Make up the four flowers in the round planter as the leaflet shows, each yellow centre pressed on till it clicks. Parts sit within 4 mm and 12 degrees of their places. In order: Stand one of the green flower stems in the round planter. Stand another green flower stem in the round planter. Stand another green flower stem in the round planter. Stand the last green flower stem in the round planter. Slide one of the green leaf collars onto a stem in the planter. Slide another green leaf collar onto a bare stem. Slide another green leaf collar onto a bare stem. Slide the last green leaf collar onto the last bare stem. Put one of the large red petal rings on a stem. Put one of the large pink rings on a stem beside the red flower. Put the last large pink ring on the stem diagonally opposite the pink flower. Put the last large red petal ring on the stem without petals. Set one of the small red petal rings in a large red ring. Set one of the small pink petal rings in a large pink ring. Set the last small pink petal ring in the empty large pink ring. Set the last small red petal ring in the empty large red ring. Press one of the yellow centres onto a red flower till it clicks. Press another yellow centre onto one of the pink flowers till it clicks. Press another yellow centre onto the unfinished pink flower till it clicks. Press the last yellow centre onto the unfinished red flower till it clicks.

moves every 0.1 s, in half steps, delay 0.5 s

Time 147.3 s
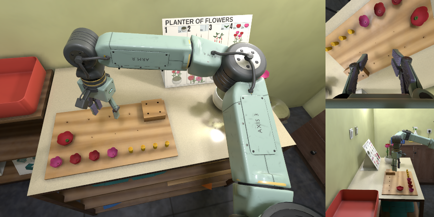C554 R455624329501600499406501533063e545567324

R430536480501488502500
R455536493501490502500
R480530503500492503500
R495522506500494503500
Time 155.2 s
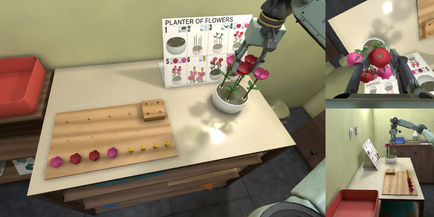C554 R575594359500600501401500516051e618562285

hold
R500502500
R503512500
R507522500
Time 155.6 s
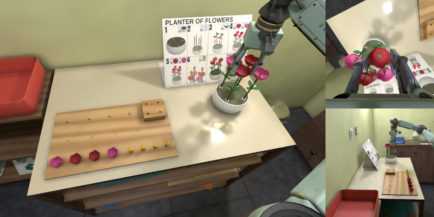C554 R575596359500600501401500516051e618563285

R507524500
R504520499
hold
hold
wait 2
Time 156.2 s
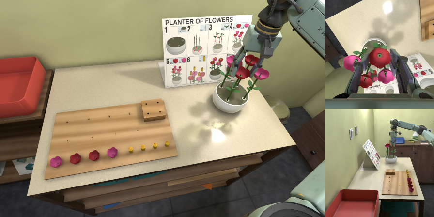C554 R576599359500600501401500516051e619565285

R500500500500500500512
hold
hold
hold
hold
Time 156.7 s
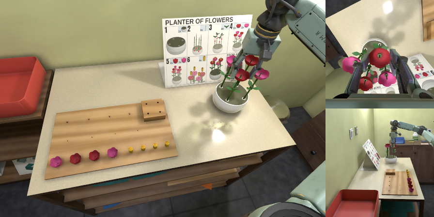C554 R576601359500600501401500516051e620566285

hold
R500496500
R500486500
R496476498498500501500
